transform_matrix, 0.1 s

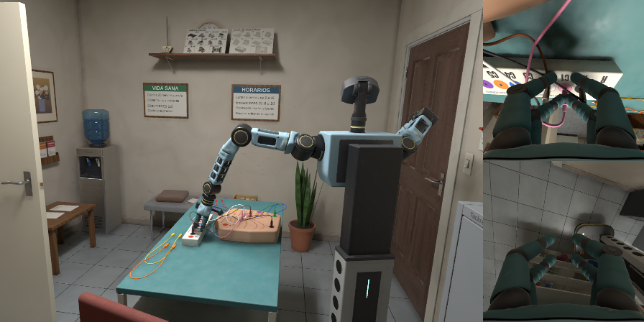R 372 -324 190, -2 -10 -100, -100 0 2, 24, tips 18 -20 131, 19 20 131, -19 20 131, -19 -20 131. L 239 689 66, 13 28 -95, -97 25 -6, 18, tips 19 17 131, 19 -17 131, -19 -3 128, -19 9 130. Base. Camera -1242 672 693, 97 -12 -19, -12 -99 2
right matrix: -0.002 -1.000 -0.018 0.372 -0.995 0.004 -0.096 -0.324 0.096 0.017 -0.995 0.190; gripper: 0.024; thumb: 0.018 -0.020 0.131; index: 0.019 0.020 0.131; middle: -0.019 0.020 0.131; ring: -0.019 -0.020 0.131
left matrix: -0.216 -0.967 0.133 0.239 -0.928 0.246 0.280 0.689 -0.303 -0.063 -0.951 0.066; gripper: 0.018; thumb: 0.019 0.017 0.131; index: 0.019 -0.017 0.131; middle: -0.019 -0.003 0.128; ring: -0.019 0.009 0.130
base: 0.000 0.000 0.000

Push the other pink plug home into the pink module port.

right matrix: -0.002 -1.000 -0.018 0.372 -0.995 0.004 -0.098 -0.322 0.098 0.017 -0.995 0.191; gripper: 0.023
left matrix: -0.216 -0.968 0.131 0.239 -0.930 0.245 0.275 0.690 -0.298 -0.062 -0.952 0.064; index: 0.019 -0.016 0.131; middle: -0.019 0.013 0.118; ring: -0.019 -0.008 0.122
